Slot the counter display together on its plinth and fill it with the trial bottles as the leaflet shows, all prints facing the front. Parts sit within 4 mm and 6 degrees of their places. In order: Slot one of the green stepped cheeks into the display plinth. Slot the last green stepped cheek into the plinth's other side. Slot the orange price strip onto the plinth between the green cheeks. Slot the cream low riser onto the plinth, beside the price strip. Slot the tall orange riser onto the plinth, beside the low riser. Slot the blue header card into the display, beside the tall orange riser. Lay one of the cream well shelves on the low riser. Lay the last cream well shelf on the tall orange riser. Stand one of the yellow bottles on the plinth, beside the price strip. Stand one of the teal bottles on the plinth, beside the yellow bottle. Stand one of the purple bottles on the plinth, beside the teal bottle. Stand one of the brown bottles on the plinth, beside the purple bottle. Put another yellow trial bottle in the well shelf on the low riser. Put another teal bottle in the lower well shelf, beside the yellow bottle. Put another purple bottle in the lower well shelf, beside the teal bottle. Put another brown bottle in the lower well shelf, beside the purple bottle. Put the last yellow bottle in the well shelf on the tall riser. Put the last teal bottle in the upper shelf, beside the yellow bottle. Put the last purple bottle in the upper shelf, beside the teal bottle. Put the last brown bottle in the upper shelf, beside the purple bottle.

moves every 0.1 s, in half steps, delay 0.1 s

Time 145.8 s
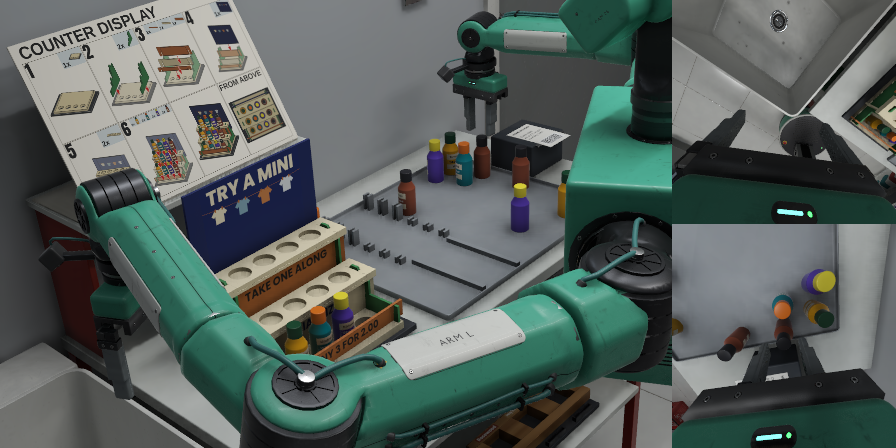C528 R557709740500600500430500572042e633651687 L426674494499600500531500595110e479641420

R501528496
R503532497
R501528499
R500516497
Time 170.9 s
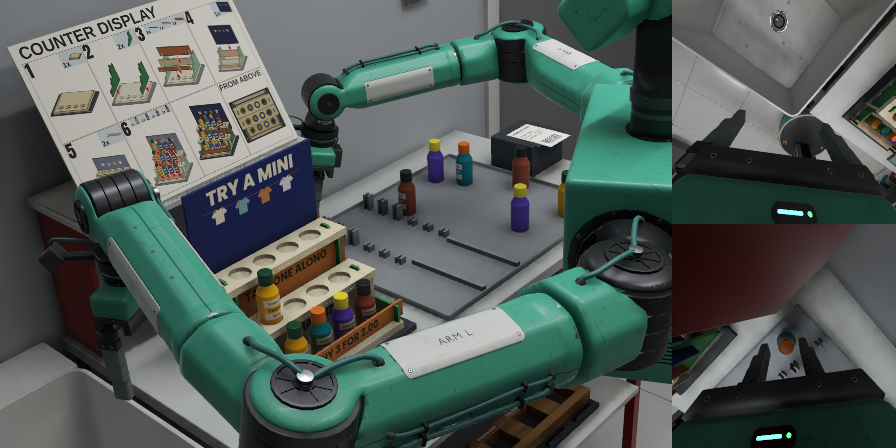C528 R467711668480598496481500598042e569649686 L426674494499600500531500595110e479640420

R501516499
hold
hold
R503498500500500500460
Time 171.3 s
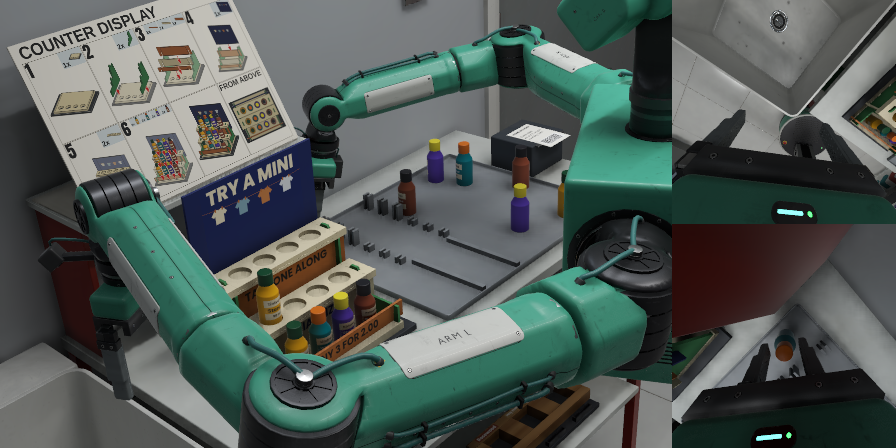C528 R467716668480598496481500598042e569651686 L426674494499600500531500595110e479640420

R503498500500500500460
R501498499500500500470
R501498499
hold
hold
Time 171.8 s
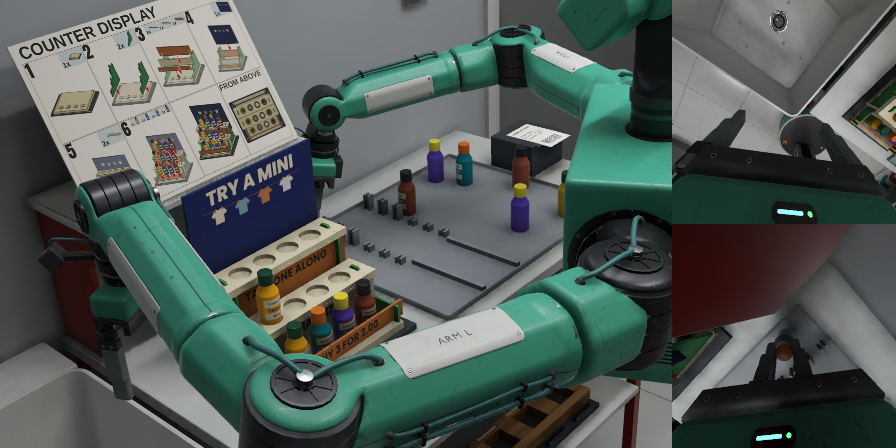C528 R467716668480598496481500598022e569651686 L426674494499600500531500595110e479640420

R503480500
R503456500
R513432495e507472501
R529420489500496500500
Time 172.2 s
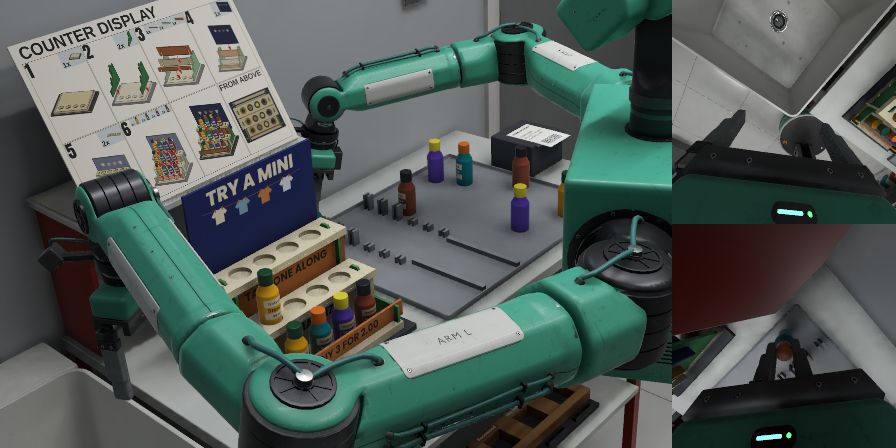C528 R467710668480598496481500598022e569649686 L426674494499600500531500595110e479640420

R559418470500488500500
R584430447500482500500
R587446420500480500500
R579460399499478499500e528484505
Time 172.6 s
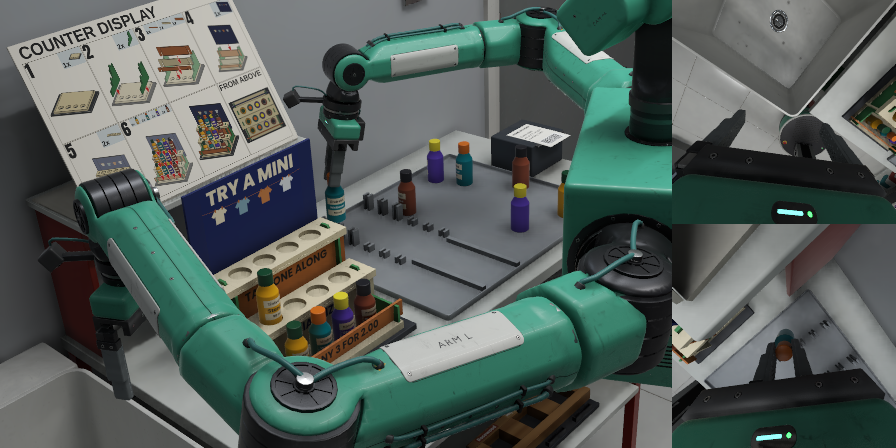C528 R481694660480598495472499596022e579644689 L426674494499600500531500595110e479641420

R564468384499476499500
R549474373499476499500
R532478368499476499500
R515478365499476499500e429478479
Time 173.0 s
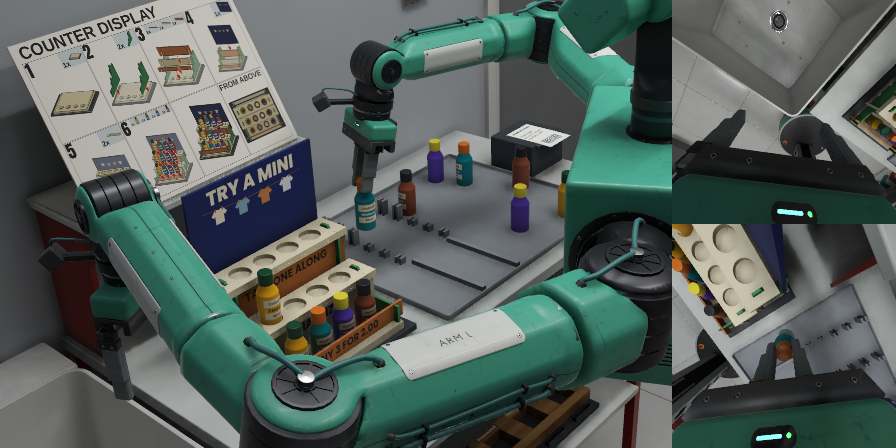C528 R493688635481598491456499590022e582641690 L426674494499600500531500595110e479640420

R487480369499476499500e400474466
R457480374500476500500e380476452
R432484386500478500500e374482441
R415488397500480500500e378484431
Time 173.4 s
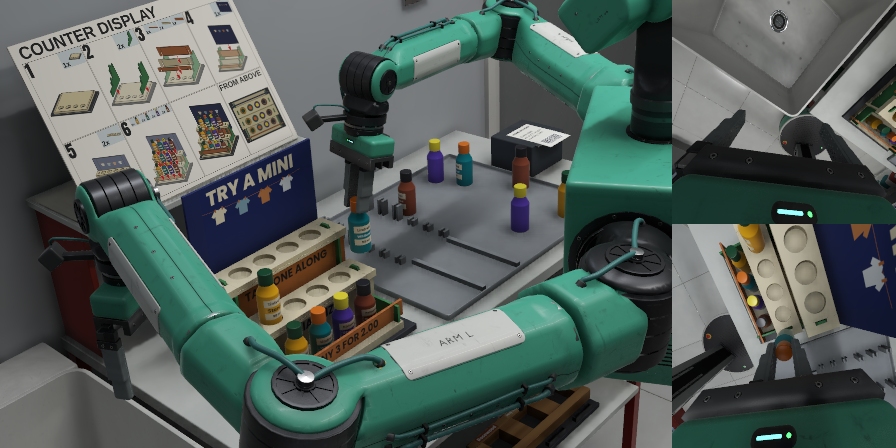C528 R487684607484598488440500580022e563636683 L426674494499600500531500595110e479640420

R406492410499480501500e386492425
R407500420499482501500e401504428
R425516440499486501500e423512438
R447530460499492501500e449520457
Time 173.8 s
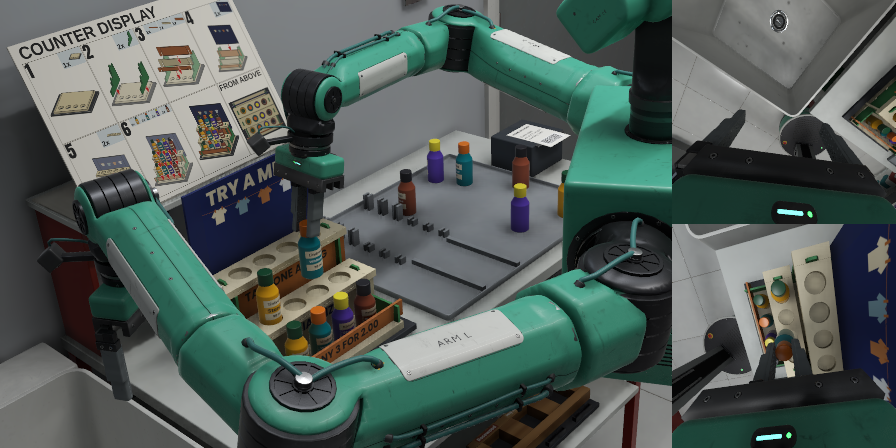C528 R467683588487598486430501571022e539634667 L425674494499600500531500595110e479640420

R473538482499496501500e473520477
R494534497e490516493
R503520503e497516500
R503506503
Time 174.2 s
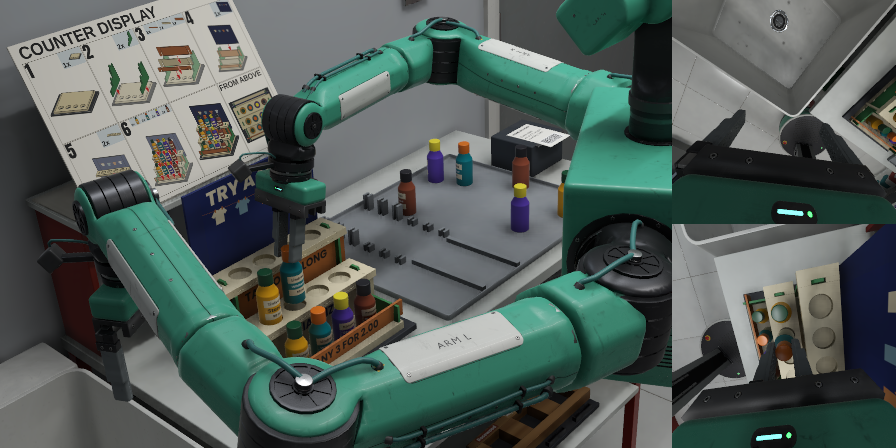C528 R462691585487598485428501569022e532637662 L425674494499600500531500595110e479640420

hold
hold
hold
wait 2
R504498504
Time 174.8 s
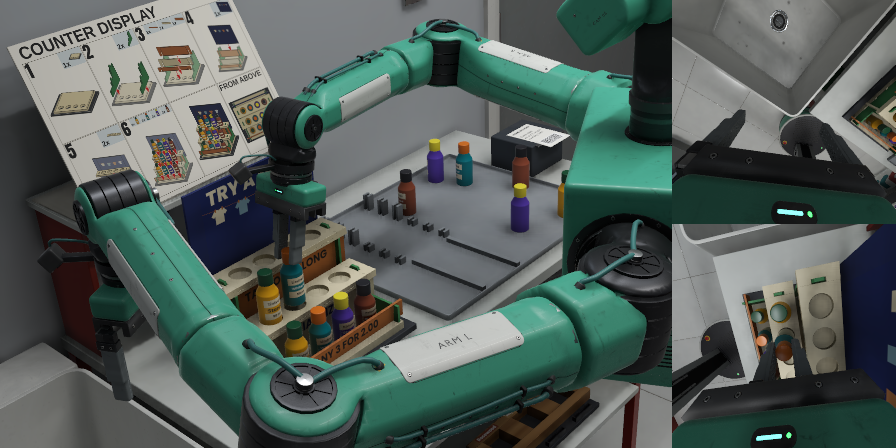C528 R462691585487598485428501569022e532638662 L425674494499600500531500595110e479640420

hold
hold
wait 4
R501500499
R501506499
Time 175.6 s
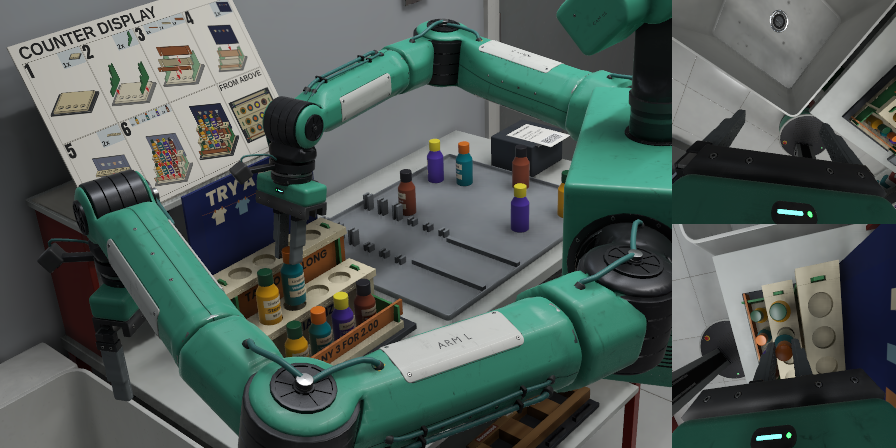C528 R462691585487598485428501569022e532638662 L425674494499600500531500595110e479641420

R500510500
R501512501
R503512500
R503510500
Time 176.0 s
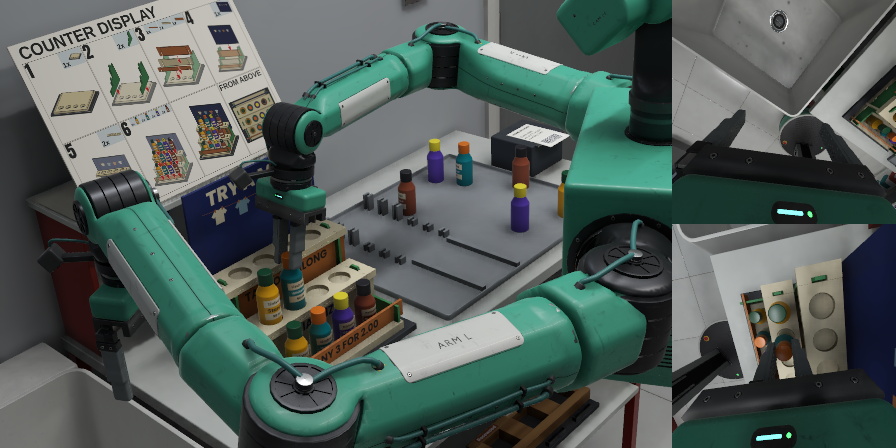C528 R462694585487598485428500569022e532639662 L425674494499600500531500595110e479640420

hold
R504500501
hold
hold
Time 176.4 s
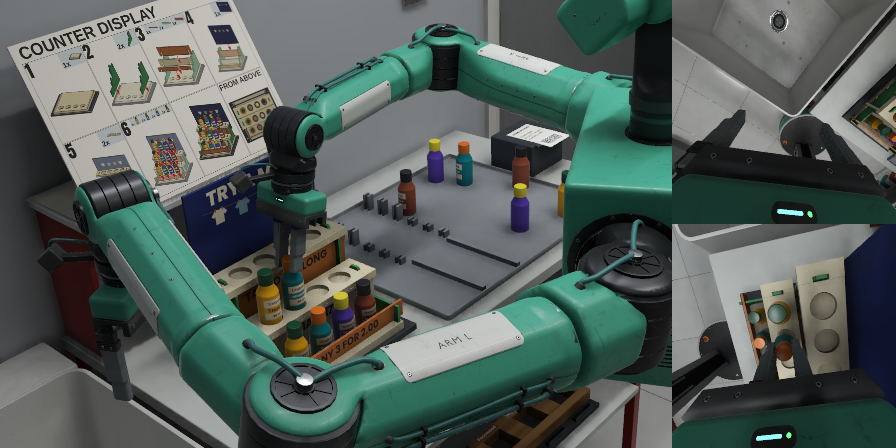C528 R462695585486598485428500569022e531640662 L425674494499600500531500595110e479640420

R503500500500500500512
hold
hold
hold
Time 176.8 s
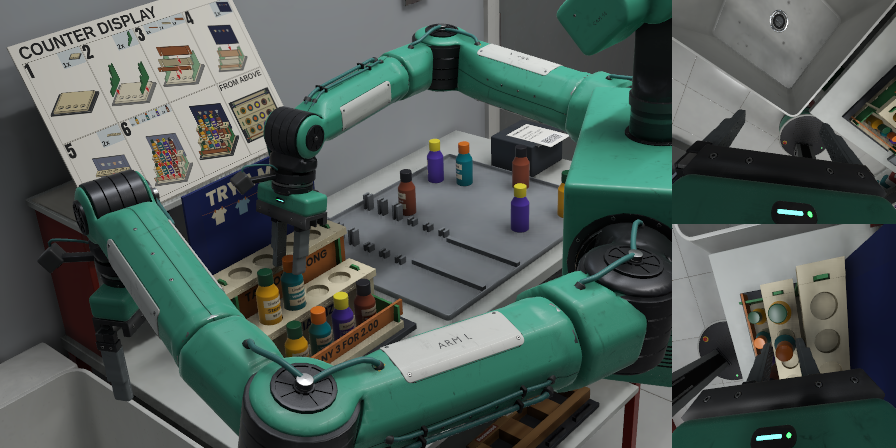C528 R462695585486598485428500569034e531640662 L425674494499600500531500595110e479641420

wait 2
R501480501
R504464504
R516462512500498500500
R533472526501494499500
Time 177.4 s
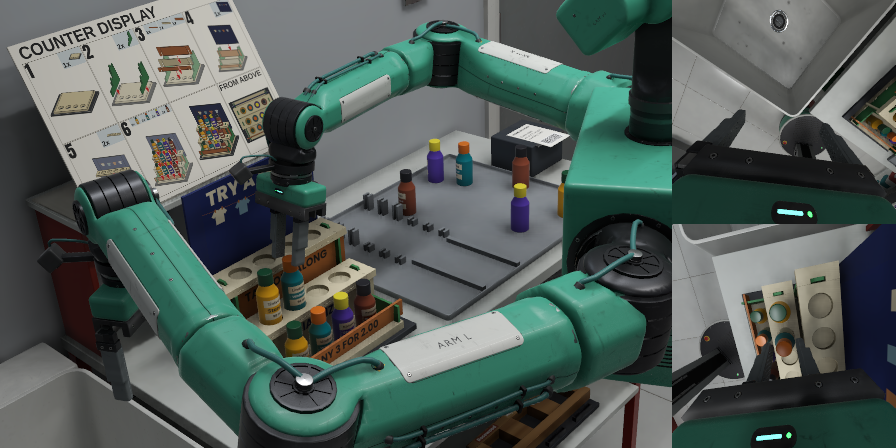C528 R462691585486598485428500569034e532638662 L425674494500600500531500595110e479640420

R556484548501490499500e546494541
R578496569501484499500e569498558
R595504582503482497500e588506567
R603510589504480496503e598514565
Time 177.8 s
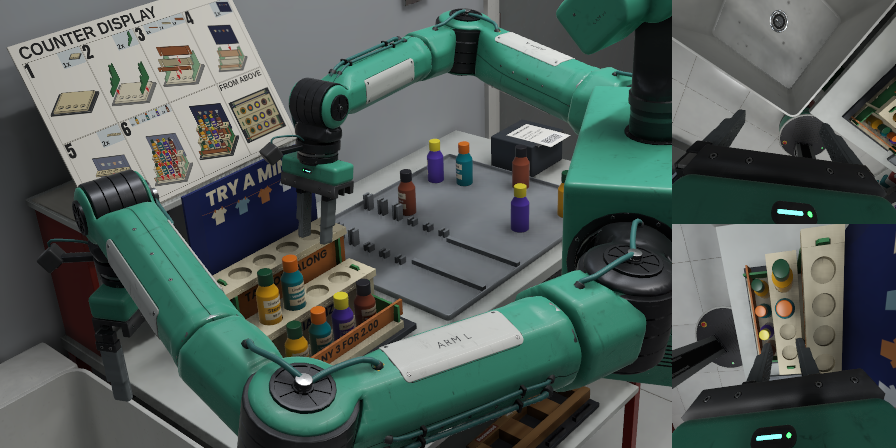C528 R475688597489598486422500562034e542637671 L425674494500600500531500595110e479640420

R604512588506480497500e605518561
R604514588506480497500e612516554
R604514588506480494500
R604514588506480494500
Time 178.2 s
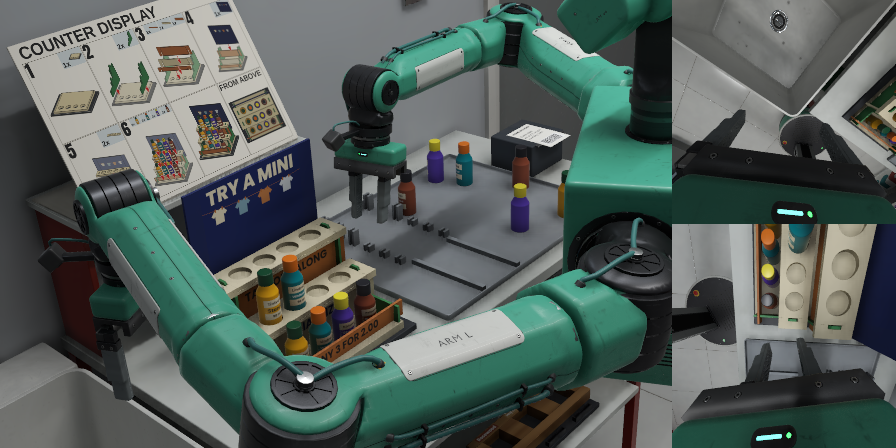C528 R497691616492599488413499550037e566640685 L426674494500600500531500595110e479640420

R603514589507480496500
R603516589507480496504
R604516588507480496500
R603514587507480496500
